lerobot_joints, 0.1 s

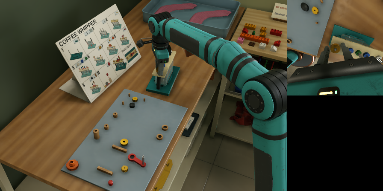R joints 54 15 85 0 80 108, 497 -605 126, 0 0 -100, 31 -95 0, 39. Camera 458 527 980, 7 -74 -67, -100 -10 1
{"j1.pos": 54.1, "j2.pos": 14.7, "j3.pos": 85.3, "j4.pos": -0.2, "j5.pos": 79.9, "j6.pos": 108.0, "grip.pos": 36}

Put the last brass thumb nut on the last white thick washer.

{"j1.pos": 54.1, "j2.pos": 14.5, "j3.pos": 84.0, "j4.pos": -0.2, "j5.pos": 81.3, "j6.pos": 108.0, "grip.pos": 36}
